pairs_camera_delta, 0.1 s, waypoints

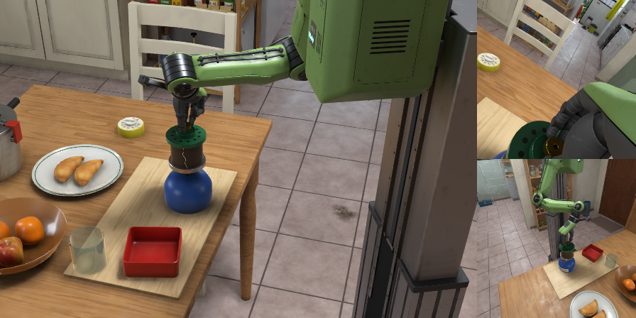R -129 -85 1613, -7 82 57, 25 -54 80, 21, tips 15 28 124, 24 64 125, 6 65 125, -10 40 66. Base. Camera 1086, 1 -83 -56

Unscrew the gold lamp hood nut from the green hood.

position x=+0 y=+0 z=-1 rotation rx=+0.4 ry=-13.2 rz=-12.6 grip=-17 thumb thumb_x=+1 thumb_y=+9 thumb_z=-2 index index_x=+0 index_y=-3 index_z=-1 middle middle_x=+0 middle_y=-4 middle_z=-1 ring ring_x=+0 ring_y=+0 ring_z=-3 | base forward=+0 left=+0 turn_left=+0.0
